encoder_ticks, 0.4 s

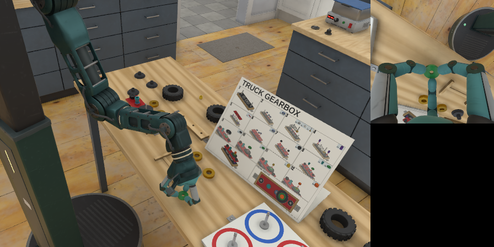R joints 81 17 88 -16 -68 -156, 125 -462 38, 0 0 -100, 24 97 0, 27, tips 0 -23 136, 18 11 136, -18 11 136. Torso joints 716. Base. Camera -377 -851 836, 61 48 -63, 65 -76 5
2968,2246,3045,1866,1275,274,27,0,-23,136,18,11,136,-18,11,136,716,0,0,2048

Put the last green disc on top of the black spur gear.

2862,2131,3290,1829,1125,310,12,0,-20,135,15,9,134,-14,8,134,716,0,0,2048
